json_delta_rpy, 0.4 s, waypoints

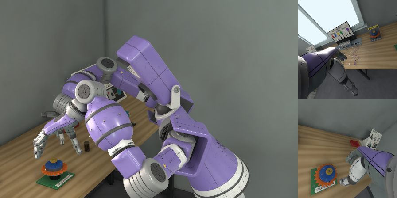R 538 -125 202, 0 0 -100, 28 -96 0, 59, tips 15 10 125, 24 84 126, 6 84 126, -10 40 66. L 464 308 377, 0 0 -100, -100 0 0, 96, tips 15 12 123, 21 -106 124, 4 -106 125, -13 -107 122. Base. Camera 267 1314 933, -7 -93 -36, -100 7 1

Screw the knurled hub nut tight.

{"done": true}
